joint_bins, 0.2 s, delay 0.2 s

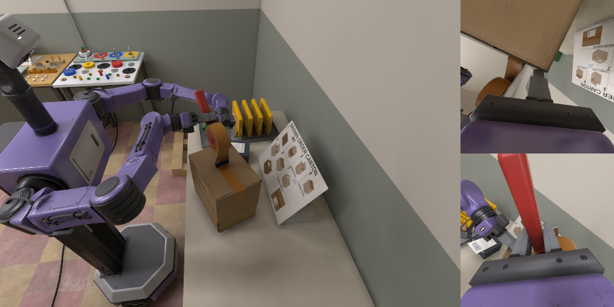R joints 110 16 79 109 -4 86 32, 567 88 441, 95 28 -12, 29 -69 66, 26. L joints 79 43 97 67 131 71 95, 635 118 286, 10 -93 -35, 94 20 -26, 0. Torso joints 809. Base. Camera 552 -606 961, 9 69 -72, 99 -12 1

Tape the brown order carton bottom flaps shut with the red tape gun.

130 111 126 119 127 136 124 0 128 128 128 128 128 128 128 0 128 128 128 128
